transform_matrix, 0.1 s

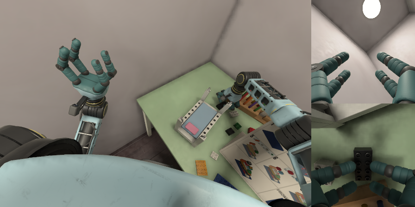R 580 -296 29, 0 0 -100, 75 66 0, 19, tips 19 -18 109, 19 17 109, -19 18 109, -19 -18 109. L 294 215 490, 14 -27 95, -2 -96 -27, 46, tips 19 31 131, 19 -32 131, -19 -31 131, -19 31 131. Base. Head 14 59. Camera 117 16 656, 50 13 -86, 25 -97 0
right matrix: -0.657 0.754 0.000 0.580 0.754 0.657 0.003 -0.296 0.003 0.002 -1.000 0.029; gripper: 0.019; thumb: 0.019 -0.018 0.109; index: 0.019 0.017 0.109; middle: -0.019 0.018 0.109; ring: -0.019 -0.018 0.109
left matrix: -0.990 -0.025 0.138 0.294 -0.014 -0.962 -0.271 0.215 0.140 -0.271 0.953 0.490; gripper: 0.046; thumb: 0.019 0.031 0.131; index: 0.019 -0.032 0.131; middle: -0.019 -0.031 0.131; ring: -0.019 0.031 0.131
base: 0.000 0.000 0.000
head: 0.248 1.031

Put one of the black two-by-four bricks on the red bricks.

right matrix: -0.657 0.754 0.001 0.580 0.754 0.657 0.003 -0.297 0.002 0.002 -1.000 0.024
left matrix: -0.990 -0.025 0.137 0.295 -0.014 -0.963 -0.271 0.215 0.139 -0.270 0.953 0.490; thumb: 0.019 0.032 0.130; middle: -0.019 -0.032 0.131; ring: -0.019 0.031 0.132
